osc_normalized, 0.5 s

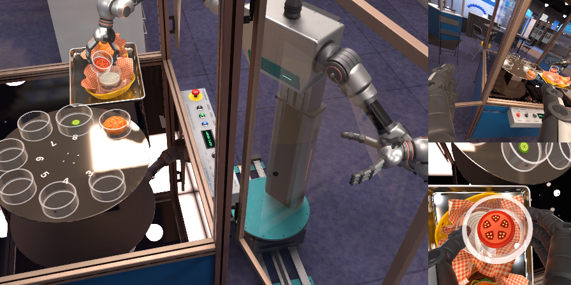R 510 -633 1146, 41 13 -90, 80 -52 29, 86, tips 0 -55 145, 23 46 147, 0 49 146, -23 47 147. L 416 527 1335, 71 -69 -14, -64 -72 28, 126, tips 0 76 145, 23 -74 147, 0 -74 147, -23 -74 147. Base. Camera 1457 949 2404, -52 -49 -70, -70 71 2

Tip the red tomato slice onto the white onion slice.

[-0.171, -0.496, 0.000, -0.167, 0.084, 0.233, -0.12, 0.000, 0.000, 0.000, 0.000, 0.000, 0.000, 0.000, 0.000, 0.000, 0.000, 0.000, 0.000, 0.000, 0.000, 0.000, 0.000, 0.000, 0.000, -1.00, 0.000, 0.000, 0.000, 0.000, 0.000, 0.000, 0.000, 0.000, 0.000, 0.000, 0.000, 0.000, 0.000, 0.000, 0.000]
